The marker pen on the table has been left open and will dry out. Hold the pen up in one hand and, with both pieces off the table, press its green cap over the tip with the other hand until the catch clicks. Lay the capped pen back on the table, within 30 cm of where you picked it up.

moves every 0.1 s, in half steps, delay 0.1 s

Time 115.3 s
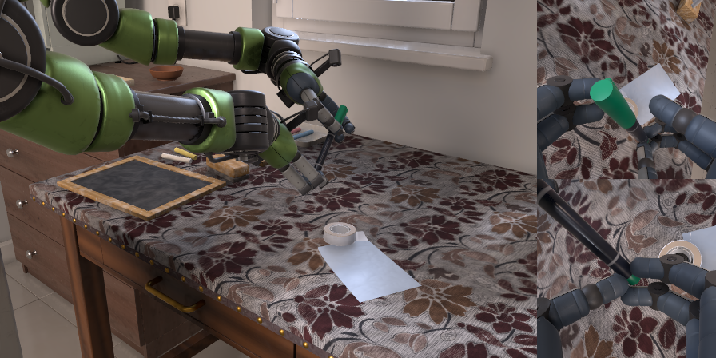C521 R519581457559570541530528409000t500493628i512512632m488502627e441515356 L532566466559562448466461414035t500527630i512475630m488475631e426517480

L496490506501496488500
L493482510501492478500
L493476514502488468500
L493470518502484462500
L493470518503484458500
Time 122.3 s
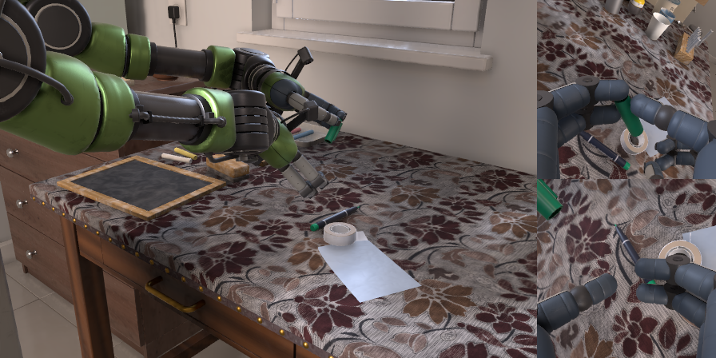C521 R519581457559570541530528409018t500482629i512517630m488517630e441515356 L530562471582537456467468411003t500511629i512493630m488489630e415522478

R513510513483486513500 L475474555
R519518515477480519500i500501500 L475474555
R525522518470476524500 L477472553
R525524516466476526500 L477472553
R527524516466474526500 L477472555
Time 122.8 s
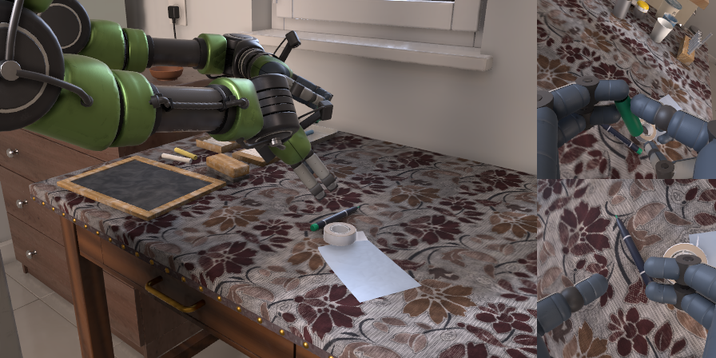C521 R521584460547580538538520410029t500476629i512522631m488522631e442519365 L525556483582537456467468411003t500511629i512493630m488489630e413522480

R525524518466474526500 L477472555
R527524518466474528500 L477472553
R525524520466474528500 L479474549
R527522520468474526500 L482478537
R525522520468474526500 L486484525
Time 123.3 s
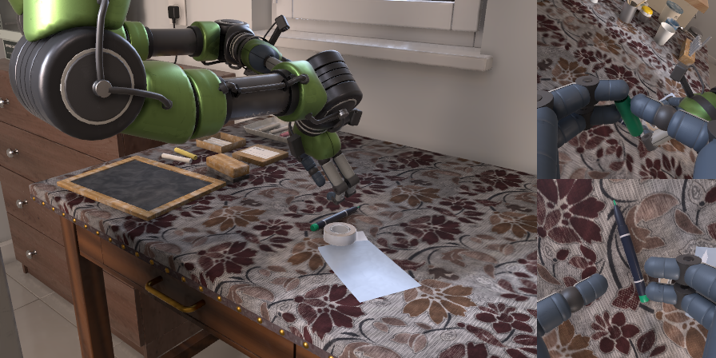C521 R527591464521595521553507416029t500476629i512522631m488522631e461526384 L521550495582537456467468411003t500511629i512493630m488489630e413521484

R525524520468476526500
R523526519470478524500
R517530515477482519500 L498498500
R511530511483486513500
R504528504
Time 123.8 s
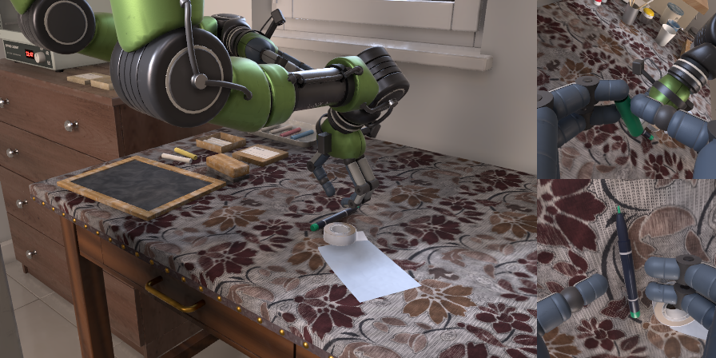C521 R532596467503600504565501424029t500476629i512522631m488522631e476527397 L520549498582537456467468411003t500511629i512493630m488489630e413521485

R502520500
R498512498
hold
hold
hold
